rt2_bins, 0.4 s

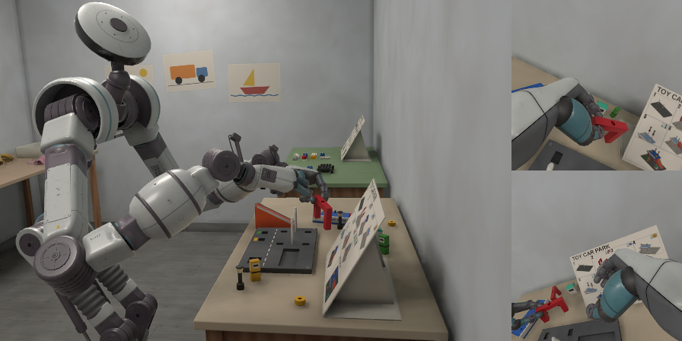R 706 -188 252, 21 78 -58, 97 -26 1, 50, tips 22 23 153, 30 93 154, 6 93 154. L 766 123 154, 39 -71 -58, -88 -48 0, 15, tips 21 -39 153, 31 -73 155, 5 -75 154. Base. Camera 849 -1588 601, -17 97 -20, 99 16 -4

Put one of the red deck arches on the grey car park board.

0 128 128 128 128 128 128 148 128 128 128 128 128 128 128 128 128 101 138 147 129 128 185 255 129 128 128 128 128 128 128 128 128 128 128 128
